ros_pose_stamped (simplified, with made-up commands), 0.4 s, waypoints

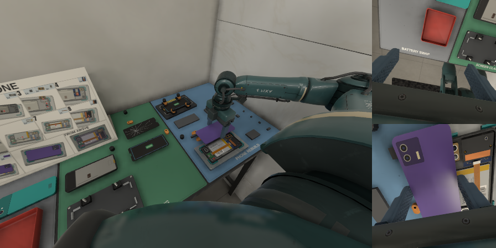R 375 -364 50, 0 -1 -100, -100 1 0, 75. L 356 326 273, 0 0 -100, 0 -100 0, 110. Base. Head -32 45. Camera 98 -43 480, 60 -37 -71, -53 -85 0
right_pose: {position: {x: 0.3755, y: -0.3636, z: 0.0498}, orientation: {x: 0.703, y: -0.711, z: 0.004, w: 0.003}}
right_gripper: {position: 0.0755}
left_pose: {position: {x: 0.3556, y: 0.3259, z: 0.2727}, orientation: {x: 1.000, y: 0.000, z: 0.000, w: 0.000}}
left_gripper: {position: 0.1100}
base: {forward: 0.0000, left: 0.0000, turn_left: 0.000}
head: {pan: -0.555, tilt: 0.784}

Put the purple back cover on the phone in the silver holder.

right_pose: {position: {x: 0.3699, y: -0.3587, z: 0.0491}, orientation: {x: 0.705, y: -0.709, z: -0.002, w: 0.004}}
right_gripper: {position: 0.0707}
left_pose: {position: {x: 0.3556, y: 0.3258, z: 0.2728}, orientation: {x: 1.000, y: 0.000, z: 0.000, w: 0.000}}
base: {forward: 0.0000, left: 0.0001, turn_left: 0.000}
head: {pan: -0.552, tilt: 0.784}
